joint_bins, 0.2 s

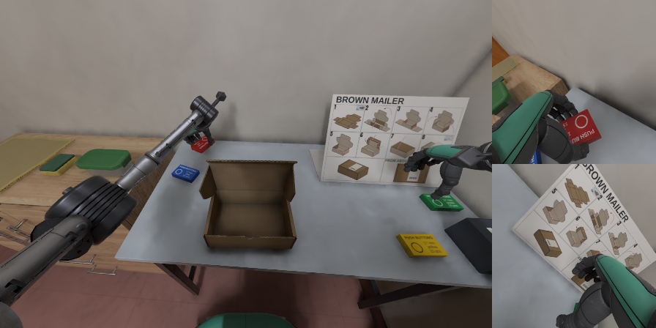R joints -2 54 34 122 52 -86 5, 437 -462 143, 1 -15 -99, 100 -2 1, 75, tips 15 2 124, 21 92 125, 4 91 125, -12 92 122, -27 92 108. L joints 69 13 -47 61 10 -87 92, 717 173 72, 23 -14 -96, -52 -86 0, 49, tips 16 -13 125, 21 -78 126, 4 -78 125, -12 -78 122, -28 -77 109. Torso joints 216. Base. Head 0 34. Camera 157 0 469, 72 0 -69, 0 -100 0

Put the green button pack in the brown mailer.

128 128 128 127 128 128 128 199 128 128 128 128 128 128 128 128 128 128 128 128 128 128 128 131 130 123 129 133 127 130 91 128 128 128 128 128 128 128 128 128 128 128 128 128 128 128 128 128 128 128 128 128
